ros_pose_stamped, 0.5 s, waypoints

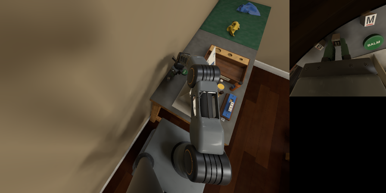R 595 282 47, 4 11 -99, 93 -36 0, 19. Base. Head 31 65. Camera -7 198 790, 36 22 -90, 52 -86 0
pose: {position: {x: 0.5948, y: 0.2819, z: 0.0471}, orientation: {x: -0.823, y: -0.565, z: -0.047, w: 0.035}}
gripper: {position: 0.0191}
base: {forward: 0.0000, left: 0.0000, turn_left: 0.000}
head: {pan: 0.545, tilt: 1.131}

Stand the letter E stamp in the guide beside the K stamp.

pose: {position: {x: 0.6024, y: 0.2455, z: 0.1602}, orientation: {x: -0.961, y: -0.270, z: -0.021, w: 0.050}}
gripper: {position: 0.0113}
base: {forward: 0.0001, left: 0.0000, turn_left: 0.000}
